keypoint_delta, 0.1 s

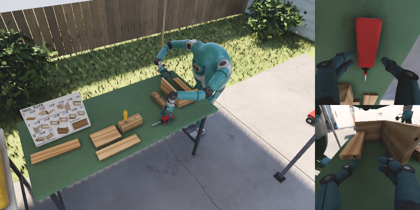R 182 1287 1798, 53 27 -81, -84 0 -55, 50, tips 0 -34 145, 12 32 146, -12 33 147. L 138 1315 1254, -17 98 -11, 56 0 -83, 65, tips 0 42 146, 12 -40 147, -12 -41 147. Base. Camera 1359, 3 68 73, 100 -5 0

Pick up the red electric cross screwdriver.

R500500500497500498504500503t500500500i500500500m500500500 L500516499502501498497499506t500500500i500499500m500500500
